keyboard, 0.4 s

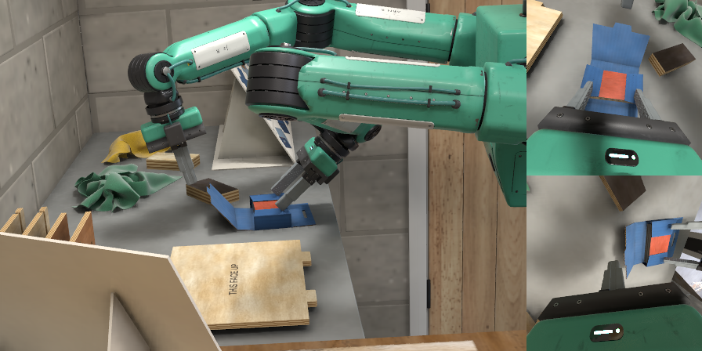R -166 487 1570, 24 97 0, 95 -24 18, 0. L 2 540 1586, -74 67 -6, -8 0 100, 78. Base. Camera 582, -2 30 95, 100 6 0

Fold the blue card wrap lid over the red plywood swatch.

R> d11 f47 i2 e4 l6
